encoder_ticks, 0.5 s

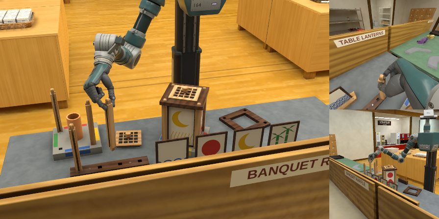R joints 11 29 25 101 22 -70 50, 563 -465 252, 52 28 -81, 53 -85 4, 6, tips 16 30 124, 16 58 125, 7 45 63, -11 43 56, -22 42 51. Torso joints 789. Base. Camera 1522 -503 800, -83 20 -51, 23 97 0
2169,2373,2338,3201,2299,1249,2620,6,16,30,124,16,58,125,7,45,63,-11,43,56,-22,42,51,789,0,0,2048

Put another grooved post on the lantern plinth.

2203,2303,2339,3222,2036,1191,2806,0,18,57,113,21,33,113,6,45,63,-11,43,56,-21,41,51,789,0,0,2048
